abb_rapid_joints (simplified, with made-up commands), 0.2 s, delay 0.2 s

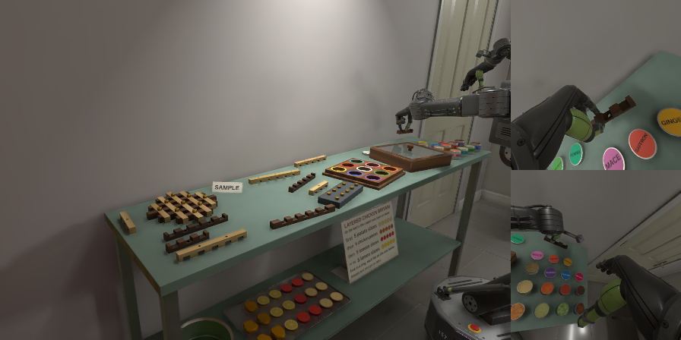R joints 117 36 -83 109 -97 93 -108, 463 -105 328, 1 0 -100, 100 0 1, 96, tips 15 -12 123, 21 106 124, 4 106 125, -13 107 122, -28 104 102. L joints 78 11 -71 57 38 -79 62, 683 92 95, 0 1 -100, -95 -31 0, 6, tips 15 -31 124, 16 -60 125, 7 -45 63, -10 -42 57, -22 -41 51. Torso joints 414. Base. Camera -967 1335 484, 92 -21 -32, -22 -97 0
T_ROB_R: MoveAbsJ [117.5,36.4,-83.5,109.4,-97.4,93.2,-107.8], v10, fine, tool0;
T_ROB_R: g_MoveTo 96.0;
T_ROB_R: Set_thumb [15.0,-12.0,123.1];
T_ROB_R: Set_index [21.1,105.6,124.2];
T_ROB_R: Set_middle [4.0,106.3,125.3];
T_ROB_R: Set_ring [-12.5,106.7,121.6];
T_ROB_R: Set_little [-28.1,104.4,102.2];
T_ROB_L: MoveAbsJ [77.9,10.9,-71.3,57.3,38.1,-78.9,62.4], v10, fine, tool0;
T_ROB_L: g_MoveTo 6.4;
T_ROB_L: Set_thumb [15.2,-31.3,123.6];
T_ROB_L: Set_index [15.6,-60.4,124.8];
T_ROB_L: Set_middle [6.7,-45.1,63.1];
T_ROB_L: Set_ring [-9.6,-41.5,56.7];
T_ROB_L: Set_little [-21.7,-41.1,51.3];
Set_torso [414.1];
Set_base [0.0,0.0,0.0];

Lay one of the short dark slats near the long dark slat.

T_ROB_R: MoveAbsJ [117.5,36.4,-83.5,109.3,-97.5,93.2,-107.8], v10, fine, tool0;
T_ROB_R: Set_thumb [14.9,-12.0,123.1];
T_ROB_L: MoveAbsJ [78.7,17.3,-69.8,75.2,39.7,-90.3,67.8], v400, fine, tool0;
T_ROB_L: g_MoveTo 0.0;
T_ROB_L: Set_thumb [16.2,-37.6,121.9];
T_ROB_L: Set_index [16.6,-53.5,122.8];
T_ROB_L: Set_middle [6.6,-45.1,63.0];
T_ROB_L: Set_ring [-10.6,-42.4,55.8];
T_ROB_L: Set_little [-21.7,-42.0,50.3];
Set_base [0.0,0.1,0.0];
